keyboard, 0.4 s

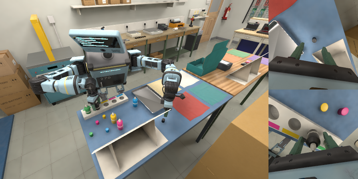R -296 679 644, -1 100 1, -23 1 -97, 66. L 211 633 544, 0 100 0, -21 0 -98, 60. Base. Camera 740, 0 63 78, 100 1 0

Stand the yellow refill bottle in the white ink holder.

R> d8 r58 s6
